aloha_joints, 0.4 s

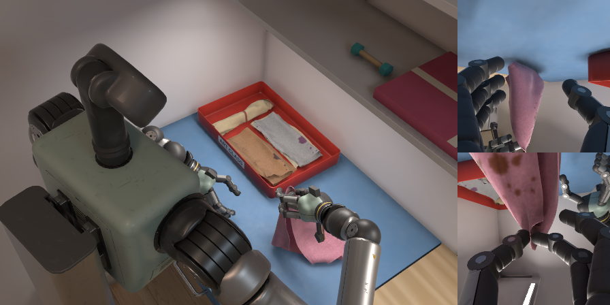R joints 15 52 -23 114 -53 4 -43, 503 -117 226, 30 82 -49, -94 35 1, 0, tips 0 -13 146, 23 38 147, 0 5 142, -23 38 147. L joints 1 38 -26 111 -49 -17 -59, 442 64 85, 31 -71 -63, 92 40 0, 70, tips 0 45 145, 23 -42 147, 0 -43 147, -23 -43 147. Torso joints 840. Base. Camera -284 -606 1349, 50 47 -73, 69 -73 1
[0.025, 0.671, -0.461, 1.943, -0.859, -0.304, -1.021, 0.55, 0.000, 0.045, 0.145, 0.023, -0.042, 0.147, 0.000, -0.043, 0.147, -0.023, -0.043, 0.147, 0.267, 0.903, -0.403, 1.989, -0.933, 0.065, -0.751, 0.00, 0.000, -0.013, 0.146, 0.023, 0.038, 0.147, 0.000, 0.005, 0.142, -0.023, 0.038, 0.147, 0.840, 0.000, 0.000, 0.000]

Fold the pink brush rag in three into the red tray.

[0.006, 0.672, -0.459, 1.940, -0.838, -0.302, -1.036, 0.56, 0.000, 0.044, 0.145, 0.023, -0.043, 0.147, 0.000, -0.043, 0.147, -0.023, -0.042, 0.147, 0.312, 0.830, -0.463, 2.006, -0.939, -0.036, -0.729, 0.00, 0.000, -0.008, 0.144, 0.023, 0.038, 0.147, 0.000, -0.002, 0.138, -0.023, 0.038, 0.147, 0.840, 0.000, 0.000, 0.000]
